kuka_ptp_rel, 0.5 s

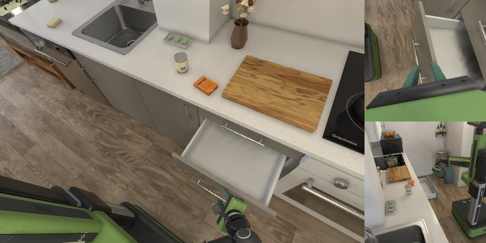R joints -51 14 36 -87 44, 283 518 761, -41 41 -81, 1 89 45, 39. Torso joints 469. Camera 287 383 1544, -36 38 -85, 83 54 -11

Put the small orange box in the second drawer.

SET_torso({t1 50.0})
